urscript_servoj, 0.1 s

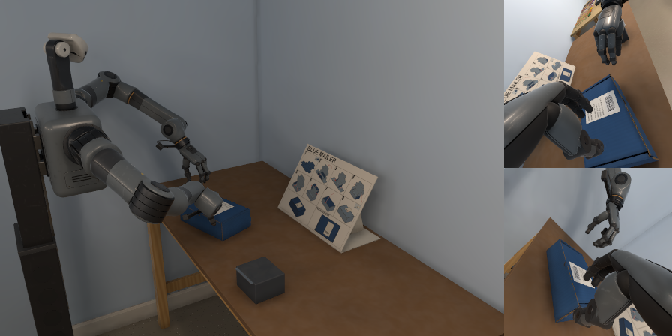R joints 24 77 -54 126 98 -13 -53, 470 -123 931, 32 32 -89, 23 89 40, 50, tips 17 14 123, 27 80 125, 6 80 124, -13 40 67. L joints 79 74 -98 107 -82 25 162, 500 101 983, 6 3 -100, -52 86 -1, 50, tips 17 -13 124, 27 -80 125, 6 -80 125, -13 -40 67. Torso joints 742. Base. Camera -121 -1599 1759, 42 82 -38, 89 -46 -2
servoj([0.4141, 1.3460, -0.9478, 2.1971, 1.7061, -0.2255, -0.9229]) # right
rq_move(123) # right
set_thumb([0.017, 0.014, 0.123]) # right
set_index([0.027, 0.080, 0.125]) # right
set_middle([0.006, 0.080, 0.124]) # right
set_ring([-0.013, 0.040, 0.067]) # right
servoj([1.3736, 1.2857, -1.7071, 1.8753, -1.4270, 0.4356, 2.8342]) # left
rq_move(122) # left
set_thumb([0.017, -0.013, 0.124]) # left
set_index([0.027, -0.080, 0.125]) # left
set_middle([0.006, -0.080, 0.125]) # left
set_ring([-0.013, -0.040, 0.067]) # left
set_torso([0.742])
set_base([0.000, 0.000, 0.0000])

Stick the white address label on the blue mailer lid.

servoj([0.4720, 1.4332, -1.0097, 2.2173, 1.5812, -0.1580, -0.6360]) # right
set_index([0.026, 0.079, 0.125]) # right
set_ring([-0.013, 0.040, 0.066]) # right
servoj([1.3733, 1.2827, -1.7077, 1.8723, -1.4275, 0.4356, 2.8342]) # left
rq_move(121) # left
set_base([0.000, 0.000, -0.0001])
